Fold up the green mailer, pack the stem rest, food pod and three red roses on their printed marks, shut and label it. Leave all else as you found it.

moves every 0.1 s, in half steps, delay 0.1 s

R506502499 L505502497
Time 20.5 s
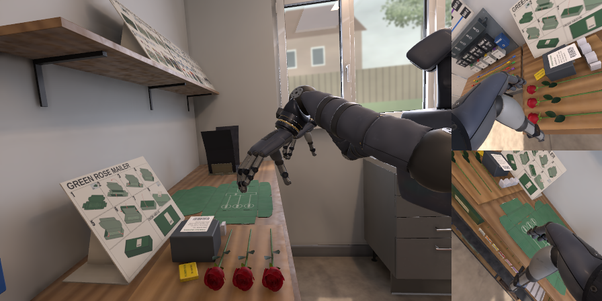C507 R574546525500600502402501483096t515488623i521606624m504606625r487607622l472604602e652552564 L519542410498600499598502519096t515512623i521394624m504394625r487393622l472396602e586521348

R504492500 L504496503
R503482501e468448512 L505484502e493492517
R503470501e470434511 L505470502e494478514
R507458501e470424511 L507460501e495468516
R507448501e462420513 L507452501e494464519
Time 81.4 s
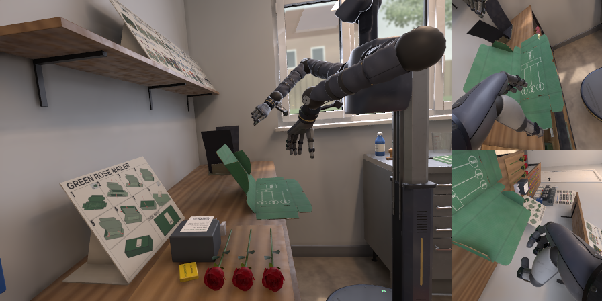C507 R535513613426567510486500401011t517528606i518566608m506544574r490540566l478539559e628433665 L569538495500600500521500402090t515506625i521401626m504401625r487400622l472400605e609471404

Rt500494507i499509505m499501507r500500501
Rt500475515i499531508m498512524r499503517l501497507
Rt499453511i501547505m497549540r496528543l499508531
Rt497445495i504548496m498572530r495568544l494544545
Rt497459486i504534490m500569510r497579523l489581521
Rt497480487i503518492r500558499l492574497
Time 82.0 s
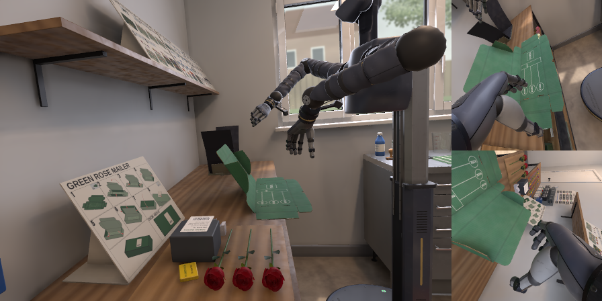C507 R535513613426567510486500401096t516477617i519618613m503599616r486583616l475561602e628433665 L569538495500600500521500402090t515506625i521401626m504401625r487400622l472400605e609471404

Rt500493493m501520493r502530489l496545478 L500500500
Rt501498497r502514493l501513489
Rl500505494
R502502504500502500500
R506506515499506498500r500501499
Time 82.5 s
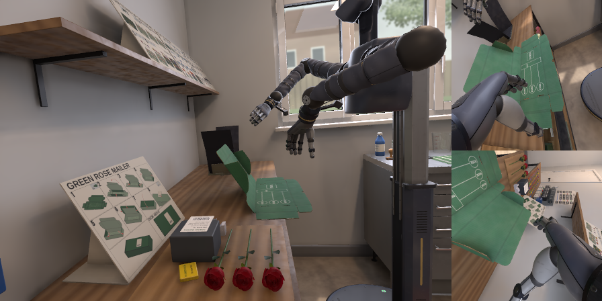C507 R535513613426567511486500401096t515464606i521630607m504630608r488630605l470623585e628434665 L569538495500600500521500402090t515506625i521401626m504401625r487400622l472400605e609471404

R513512529500510496500
R519518544502516495500
R526526554501522493500
R532534562502526490500
R540540567501530488500e551532521
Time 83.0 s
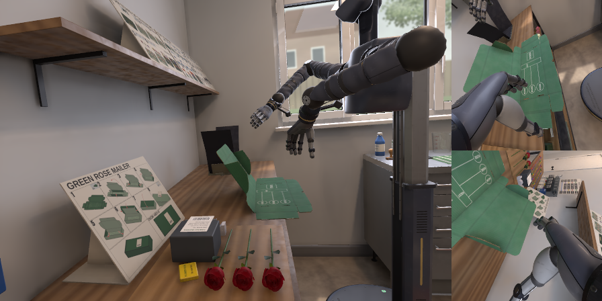C507 R540518625432570521472502404096t515464606i521630607m504630608r488631604l469625584e637439670 L569538495500600500521500402090t515506625i521401626m504401625r487400622l472400605e609471404

R547546568498534488500e559540521
R553552567496538488500e565554520
R558560560496540488500e567564517
R562564549494542488500e566574510
R563568535490544489500e565584504
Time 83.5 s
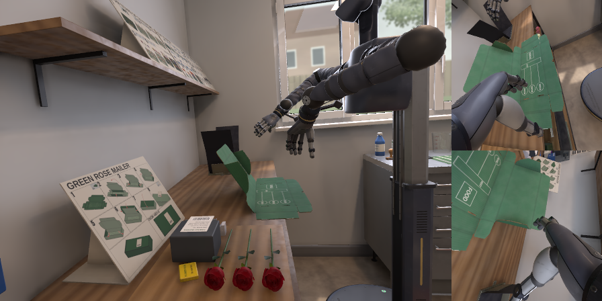C507 R555534643452578539441504419096t515463606i521630607m504630608r488631604l469625584e655455674 L569538495500600500521500402090t515506625i521401626m504401625r487400622l472400605e609471404

R561570518488544490500e565590495
R556570500486544491500e555598489
R549568481486544494500e549604481
R542562464483542498500e541608470
R532556449481540499500e534610462
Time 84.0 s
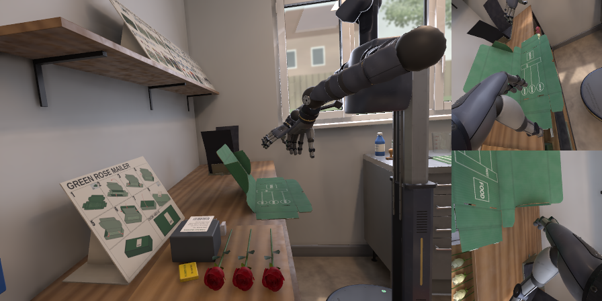C507 R571553644476587543413500451096t515463606i521630607m504630608r488631604l469625584e670483670 L569538495500600500521500402090t515506625i521401626m504401625r487400622l472400605e609470404

R524548438481538499500e522606457
R514536427480536501500e512602451
R504524421480534506500e503596446
R498514418481532508500e497588443
R494504420481530508500e489580440
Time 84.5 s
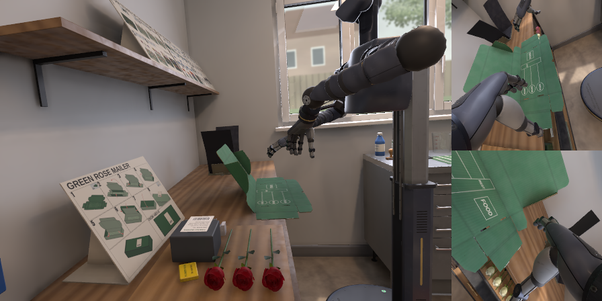C507 R576564624488594532401492485096t515463606i521630607m504630608r488631604l469625584e672511656 L569538495500600500521500402090t515506625i521401626m504401625r487400622l472400605e609471404

R491496423481528508500e486570442
R491490426481524508500e483560446
R491486435483520507500e482550448
R491486444486518507500e483542455
R491486453488514506500e483532464
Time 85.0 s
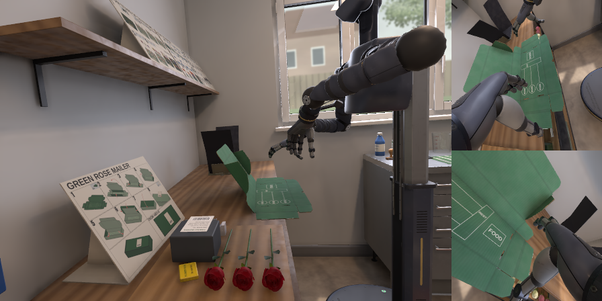C507 R574562604487598518402485511096t515463606i521630607m504630608r488631604l469625584e668527641 L569538495500600500521500402090t515506625i521401626m504401625r487400622l472400605e609471404

R493486465491512505500e485524472
R495488478493508504500
R498494488
hold
hold
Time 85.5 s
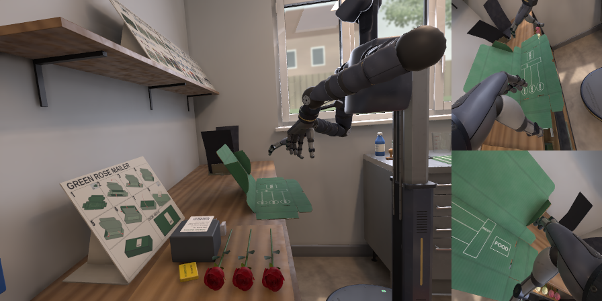C507 R572559596485598512404482520096t515463606i521630607m504630608r488631604l469625584e666531636 L569538495500600500521500402090t515506625i521401626m504401625r487400622l472400605e609471404

R500500500
hold
R501502497498502501500t500504504i500495504m500496504r500496504l502496505 L498504505
R505506488500502509500t500511510i500487510m500488510r500488510l503490511 L484528531500502500500
R509512482502500517500t500512510i500488510m500488510r500488510l502489511 L470552559500504500500
R509514479501500520500t500510507i500488509m500487509r500487509l501489510 L464562573500504500500
